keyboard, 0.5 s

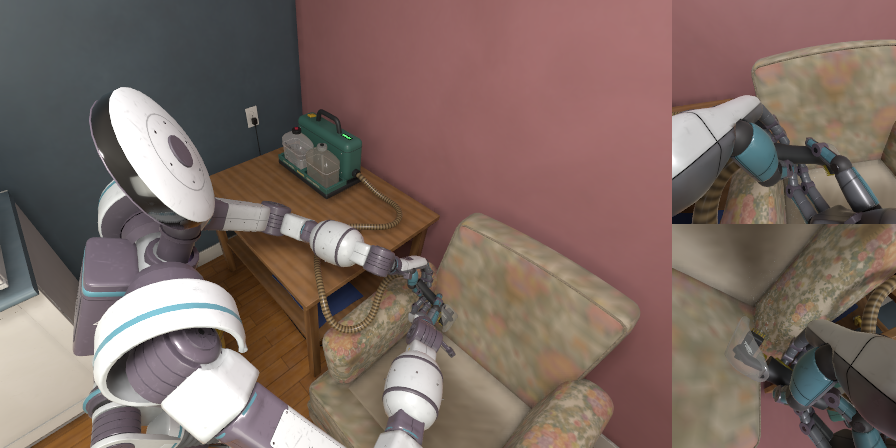R 351 1052 731, 57 0 82, -45 83 32, 31, tips 21 30 153, 29 83 154, 5 80 154. L 315 1012 758, 40 90 -20, -64 12 -76, 25, tips 21 -32 153, 29 -79 154, 5 -75 154. Base. Camera 1797, 0 68 73, 100 0 0

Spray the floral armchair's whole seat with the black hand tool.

R> d34 f3 s35 k3 l3 x15 L> d31 f6 s33 k3 l3 x15
